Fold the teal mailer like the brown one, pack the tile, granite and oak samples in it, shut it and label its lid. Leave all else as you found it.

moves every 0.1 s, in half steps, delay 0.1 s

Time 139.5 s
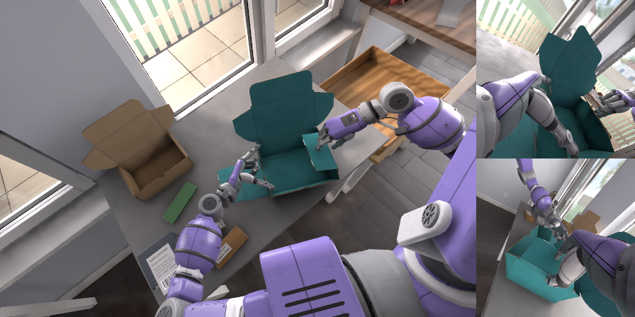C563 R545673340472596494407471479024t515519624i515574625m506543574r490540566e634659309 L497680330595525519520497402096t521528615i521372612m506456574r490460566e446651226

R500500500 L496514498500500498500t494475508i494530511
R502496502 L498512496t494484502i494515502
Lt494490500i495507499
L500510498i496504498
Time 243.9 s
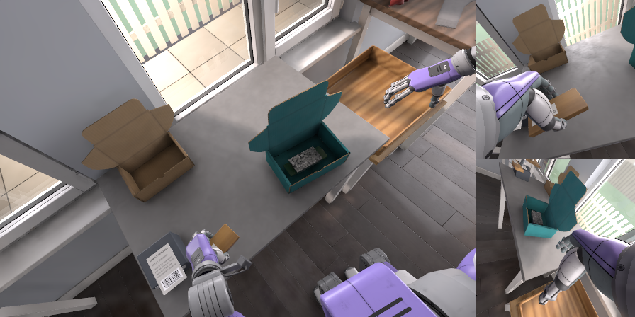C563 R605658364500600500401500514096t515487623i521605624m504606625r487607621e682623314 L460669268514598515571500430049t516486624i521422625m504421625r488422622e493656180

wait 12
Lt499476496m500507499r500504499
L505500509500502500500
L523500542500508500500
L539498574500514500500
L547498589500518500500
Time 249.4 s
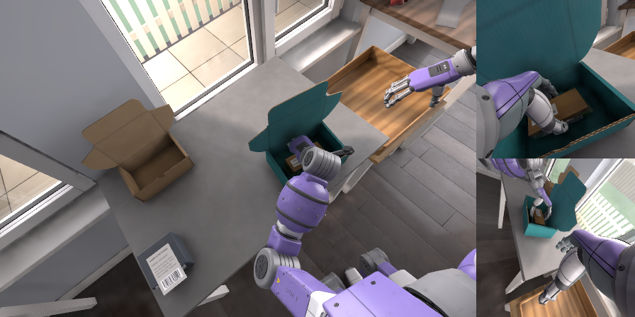C563 R605658364500600500401500514096t515487623i521605624m504606625r487607621e682623314 L531686341519598510546500411066t515494625i521413625m504413625r487413621e500669253

hold
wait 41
R473472497504504514500t500511502i500491502m500496500r500495500 L500464496t500498500i499501500m500501500r500501500
R445446496509508527500t500516502i500485502m500490500r500489500 L499428490t500493500i499504500m500502500
R431430494510508533500t500516501i500485501m500489500r500488500 L488414481504500500500t500498500i500501500m500501500
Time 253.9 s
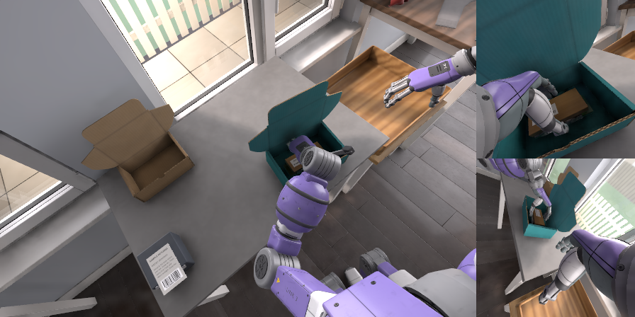C563 R603656364497600501401497515096t515490623i521603625m504605625r487605621e682623314 L531684341519598509546500411067t515494625i521412625m504412625r487412621e499669254

R431434494510506533500t500512500i500489500m500488500r500488500 L472430471508500501500t500501500
R431432494510508535500t500511500i500490500m500488500r500487500 L455448461517500504500
R431434494510508535500t500512500i500489500m500488500r500488500 L444460452523500505500
R431434494510508533500t500506500i500491500m500488500r500489500 L433470445527500505500e442498402
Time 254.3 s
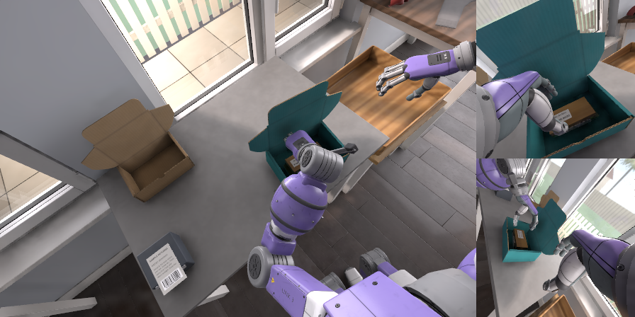C563 R586640363471595510407469520059t515511625i521583626m504587626r487586621e679627316 L524668334517597518546509412064t515493625i521413625m504413625r487413621e492667249

R431434494512506533500t500503500m500495500r500495500 L425476444529500505500
R431436494512506535500t500502500m500495500r500496500 L416478454529500505500
R431436496510508535500t500505499i500496499m500498499 L411478466529500505500
R427440497510508535500t500501500i500500499m500498500 L412478474529498505500
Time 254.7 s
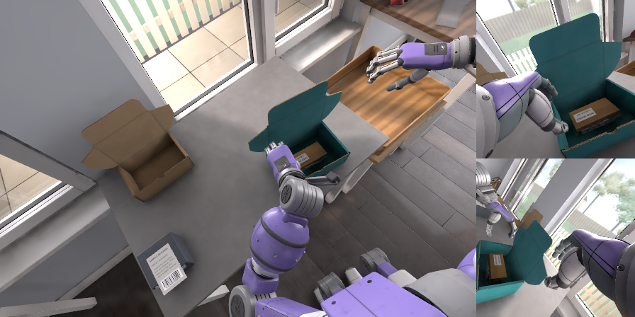C563 R571626362449584519418446521046t515516624i521576626m504578626r487578621e672633320 L508662324513592538545528415065t515493625i521413625m504413625r487413621e481663225

R425448497510508533500i500501500m500499500 L421478477529498505500
R421460495510508533500 L433476478529500505500
R415470496512508533500m500499500 L444476484529500505500
R409482497512506535500 L443476513529498507500
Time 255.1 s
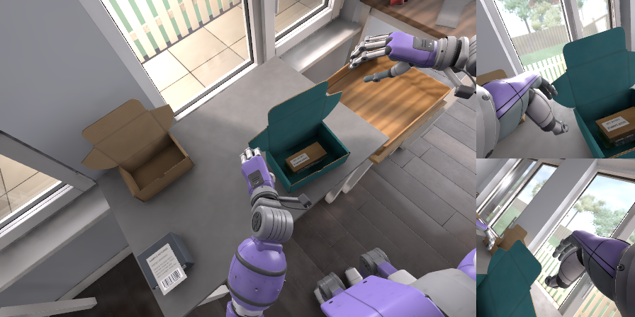C563 R556616361434571527432429521045t515517624i521576625m504577625r487577621e663640324 L494657321511584554544544422065t515493625i521413625m504413625r487413621e478658209

R403492497512508535500 L437476544529498507500
R401502500510508535500 L437478564529498505500
R401506500510508535500 L444482571529500505500
R407514499512508533500 L454488574529500505500
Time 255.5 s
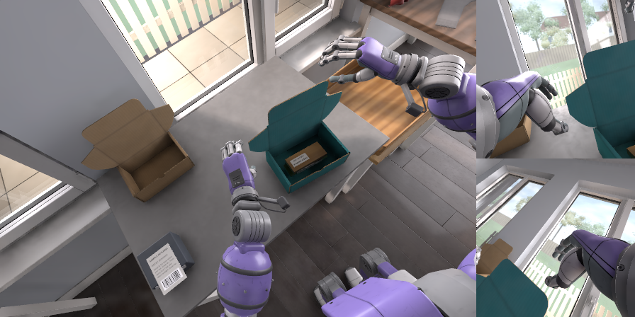C563 R534613361420548536455412517044t515517624i521576626m504576625r487577621e636660322 L480652330507570571543562434065t515493625i521413625m504413625r487413621e480660210

R411522496512508531500 L465492577529498505500
R443516499506506519500 L482498550519498504500
R478508499 L497500523
hold
